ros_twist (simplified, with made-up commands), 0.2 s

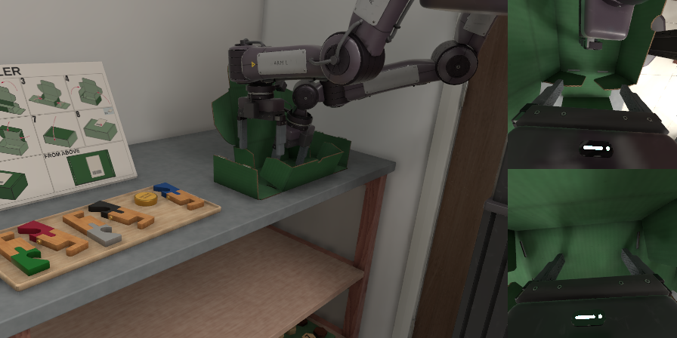R 475 -38 16, 17 0 -99, -1 -100 0, 110. L 460 100 97, -11 0 -99, -99 1 11, 110. Base. Camera -249 976 422, 60 -73 -32, -75 -66 8

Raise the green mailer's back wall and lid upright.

right_twist: {linear: {x: -0.002, y: 0.001, z: 0.001}, angular: {x: 0.00, y: 0.00, z: 0.00}}
right_gripper: {position: 0.110}
left_twist: {linear: {x: -0.009, y: -0.002, z: -0.022}, angular: {x: 0.00, y: -0.01, z: 0.00}}
left_gripper: {position: 0.090}
cmd_vel: {linear: {x: 0.000, y: 0.000}, angular: {z: 0.00}}
